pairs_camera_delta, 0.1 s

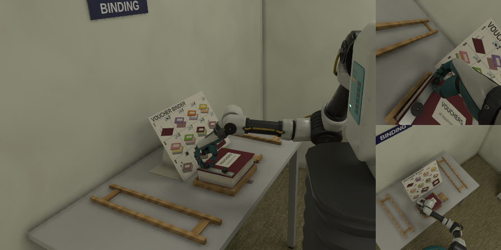R 76 153 1259, 9 93 35, -94 -4 34, 18, tips 14 32 124, 24 66 126, 6 64 125, -10 42 57, -22 41 52. Base. Camera 696, -9 -93 -36

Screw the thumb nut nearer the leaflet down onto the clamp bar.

position x=-1 y=+0 z=-1 rotation rx=+2.8 ry=+24.3 rz=+9.4 grip=-15 thumb thumb_x=+2 thumb_y=+4 thumb_z=-1 index index_x=-1 index_y=-5 index_z=-1 middle middle_x=+0 middle_y=-4 middle_z=-1 ring ring_x=+0 ring_y=+0 ring_z=+0 little little_x=+1 little_y=-1 little_z=+0 | base forward=+0 left=+0 turn_left=+0.0
